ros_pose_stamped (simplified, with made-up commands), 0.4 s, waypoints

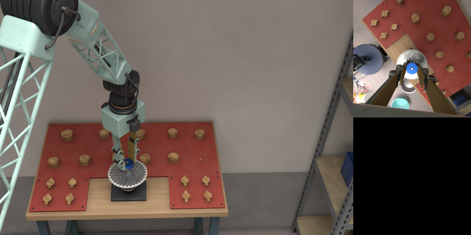R 628 -337 166, 0 0 -100, 72 -70 0, 40. Base. Camera -513 -428 1343, 76 -5 -65, -4 -100 3
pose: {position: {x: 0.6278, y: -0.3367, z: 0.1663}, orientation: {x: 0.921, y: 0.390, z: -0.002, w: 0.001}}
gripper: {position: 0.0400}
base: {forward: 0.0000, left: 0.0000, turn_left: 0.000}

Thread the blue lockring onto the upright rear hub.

pose: {position: {x: 0.6288, y: -0.3367, z: 0.1643}, orientation: {x: 0.998, y: 0.065, z: -0.001, w: 0.001}}
gripper: {position: 0.0303}
base: {forward: -0.0004, left: 0.0000, turn_left: 0.000}
